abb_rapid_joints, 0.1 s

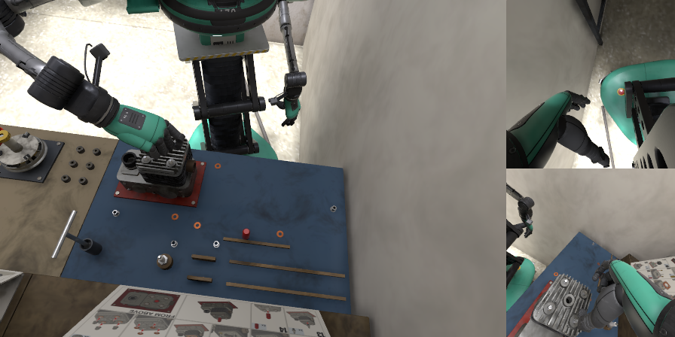R joints 66 76 -56 117 110 -67 -33, 410 -211 1004, -7 4 -100, 35 94 1, 39, tips 15 8 119, 15 80 113, 6 43 75, -10 40 66, -22 39 60. L joints -49 5 0 124 1 -75 34, 73 212 636, -59 -27 -76, -63 -43 65, 96, tips 15 12 123, 21 -106 124, 4 -106 125, -13 -107 122, -28 -104 102. Torso joints 270. Base. Camera 779 -118 1522, -46 16 -87, 23 97 6
T_ROB_R: MoveAbsJ [65.8,76.4,-56.4,116.7,109.9,-67.2,-33.3], vmax, fine, tool0;
T_ROB_R: g_MoveTo 38.6;
T_ROB_R: Set_thumb [15.3,8.3,119.3];
T_ROB_R: Set_index [15.3,80.3,113.0];
T_ROB_R: Set_middle [5.9,43.5,74.6];
T_ROB_R: Set_ring [-10.3,40.0,66.0];
T_ROB_R: Set_little [-21.6,38.8,60.0];
T_ROB_L: MoveAbsJ [-48.6,4.9,0.0,123.7,0.5,-75.2,34.1], vmax, fine, tool0;
T_ROB_L: g_MoveTo 96.0;
T_ROB_L: Set_thumb [15.1,12.0,123.1];
T_ROB_L: Set_index [21.1,-105.7,124.2];
T_ROB_L: Set_middle [4.0,-106.2,125.3];
T_ROB_L: Set_ring [-12.6,-106.9,121.5];
T_ROB_L: Set_little [-28.1,-104.4,102.2];
Set_torso [269.6];
Set_base [0.0,0.0,0.0];

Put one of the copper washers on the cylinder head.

T_ROB_R: MoveAbsJ [66.4,66.4,-57.7,104.7,107.8,-69.4,-29.7], vmax, fine, tool0;
T_ROB_R: g_MoveTo 25.3;
T_ROB_R: Set_thumb [16.3,18.3,106.3];
T_ROB_R: Set_index [17.3,70.3,108.0];
T_ROB_R: Set_middle [5.9,43.5,74.5];
T_ROB_R: Set_ring [-10.4,40.1,65.9];
T_ROB_R: Set_little [-21.3,38.8,59.9];
